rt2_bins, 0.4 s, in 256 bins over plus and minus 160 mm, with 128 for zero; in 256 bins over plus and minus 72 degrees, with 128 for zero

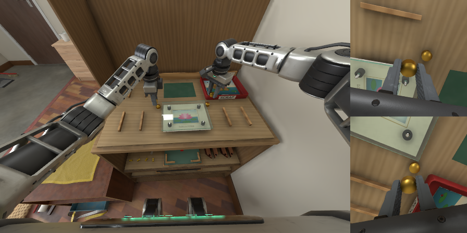R 575 -200 887, -1 -1 -100, 80 60 -1, 25. L 530 87 888, 0 0 -100, 100 0 0, 25. Base. Camera 116 -1 1273, 63 -1 -78, -2 -100 0

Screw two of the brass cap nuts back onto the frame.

0 113 159 128 129 128 211 212 79 93 128 127 128 122 211 128 128 128
